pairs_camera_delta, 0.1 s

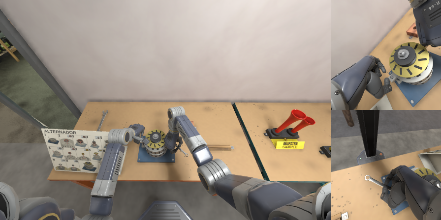R 74 219 758, 42 54 73, -66 73 -17, 1, tips 18 35 107, 19 55 108, 6 45 62, -10 43 56, -22 42 50. L -142 162 763, 0 64 77, -27 74 -62, 8, tips 18 -31 106, 18 -64 108, 6 -44 74, -10 -41 66, -22 -39 60. Base. Head 0 50. Camera 838, 0 -64 -77

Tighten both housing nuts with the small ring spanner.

R: position x=-1 y=+0 z=-1 rotation rx=+0.0 ry=+0.0 rz=+0.1 grip=-1 thumb thumb_x=+0 thumb_y=+8 thumb_z=-5 index index_x=+0 index_y=-4 index_z=-1 middle middle_x=+0 middle_y=+0 middle_z=+0 ring ring_x=+0 ring_y=+0 ring_z=+0 little little_x=+0 little_y=+0 little_z=+0 | L: position x=+0 y=+0 z=+0 thumb thumb_x=+0 thumb_y=+0 thumb_z=+0 index index_x=+0 index_y=+0 index_z=+0 middle middle_x=+0 middle_y=+0 middle_z=+0 ring ring_x=+0 ring_y=+0 ring_z=+0 little little_x=+0 little_y=+0 little_z=+0 | base forward=+0 left=+0 turn_left=+0.0
